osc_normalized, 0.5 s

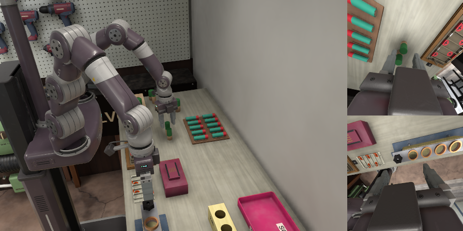R 305 -451 223, 0 0 -100, 0 -100 0, 94. L 445 61 96, 0 0 -100, -96 -27 0, 47. Base. Camera 302 -1106 843, 13 85 -52, 98 -18 -6

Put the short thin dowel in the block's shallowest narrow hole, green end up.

[0.000, 0.000, 0.000, 0.000, 0.000, 0.000, -1.00, 0.015, 0.019, -0.263, 0.000, 0.000, 0.000, 0.01, 0.000, 0.000, 0.000]
